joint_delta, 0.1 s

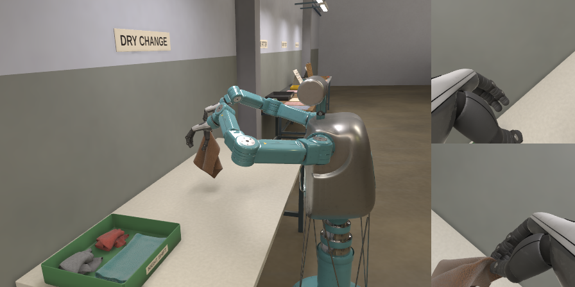R joints 114 19 -77 76 56 -81 56, 669 -83 1163, 24 1 -97, 97 0 24, 0, tips 14 36 125, 22 51 126, 6 52 126. L joints 106 39 -72 99 55 -83 56, 628 177 1122, 24 0 -97, -97 0 -24, 44, tips 15 -17 124, 21 -76 125, 4 -76 126. Torso joints 250. Base. Camera 9 1553 1539, 34 -90 -26, -94 -34 -5

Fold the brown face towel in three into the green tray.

Rt504530486i497480490m499490495 L500500500500500500500499t500500500i500500500m500500500 B500500500
